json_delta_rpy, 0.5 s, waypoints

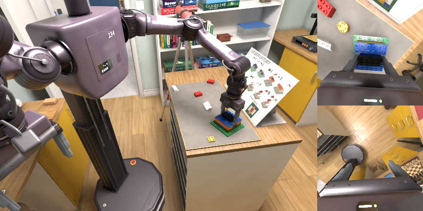R 285 -418 1248, 0 0 -100, 0 -100 0, 110. L 569 301 898, 0 0 -100, 84 -54 0, 72. Base. Camera 595 -482 1557, -39 68 -62, 90 44 -8

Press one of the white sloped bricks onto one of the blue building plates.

{"right": {"position": {"x": -1.1, "y": -0.4, "z": 0.1}, "rotation": {"roll": 0.0, "pitch": -0.1, "yaw": 0.0}}, "left": {"position": {"x": 0.5, "y": 0.0, "z": 9.2}, "rotation": {"roll": 0.0, "pitch": 0.1, "yaw": 0.0}}, "base": {"forward": -0.1, "left": 0.0, "turn_left": 0.0}}
